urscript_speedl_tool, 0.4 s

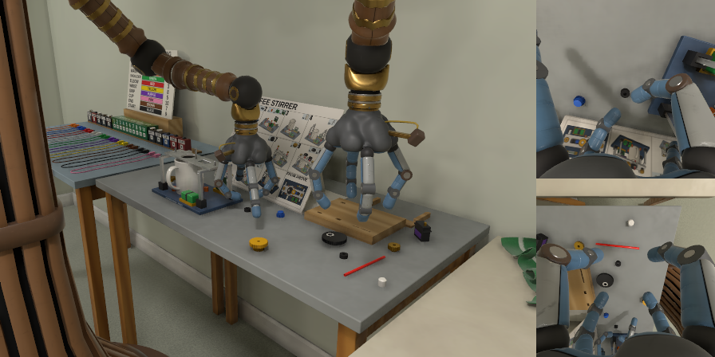R 175 305 796, 0 100 0, -100 0 2, 101, tips 0 -60 178, 60 0 179, 0 60 179, -60 0 179. L -54 415 1097, 0 100 0, -98 0 -21, 30, tips 0 25 163, 146 0 157, 0 -25 163, -143 0 160. Base. Camera 452, 0 31 95, 100 -1 0

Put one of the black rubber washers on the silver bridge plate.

speedl(in_tool([0.000, 0.000, 0.000, 0.00, 0.00, 0.00]), a=5) # right
rq_move(123) # right
set_thumb([0.000, 0.000, 0.000]) # right
set_index([0.000, 0.000, 0.000]) # right
set_middle([0.000, 0.000, 0.000]) # right
set_ring([0.000, 0.000, 0.000]) # right
speedl(in_tool([-0.001, -0.001, 0.015, 0.00, 0.00, 0.00]), a=5) # left
rq_move(215) # left
set_thumb([0.000, 0.000, 0.000]) # left
set_index([0.000, 0.000, 0.000]) # left
set_middle([0.000, 0.000, 0.000]) # left
set_ring([0.000, 0.000, 0.000]) # left
set_base([0.000, 0.000, 0.000])
